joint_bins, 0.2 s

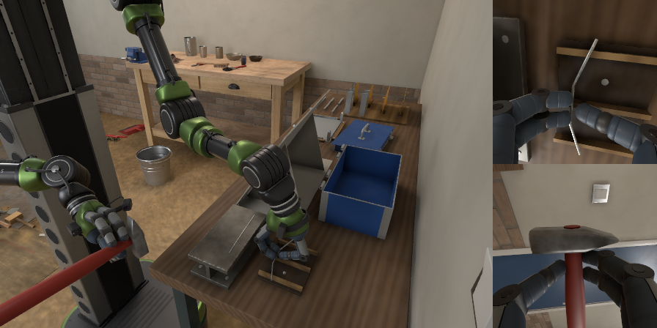R joints -30 -42 129 -50 -54 62, 403 -228 160, 96 -27 10, -8 9 99, 14, tips 0 -17 145, 12 14 146, -12 14 146. L joints -23 27 69 -13 -67 -154, 619 4 16, -15 0 -99, 99 2 -15, 3, tips 0 10 128, 12 -10 130, -12 -10 130. Torso joints 677. Base. Camera 802 -466 551, -42 76 -50, 88 48 -2

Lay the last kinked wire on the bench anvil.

128 128 128 128 128 128 1 128 128 128 128 128 128 128 128 128 128 128 128 128 128 128 0 128 126 128 128 131 128 128 131 128 128 128 128 128
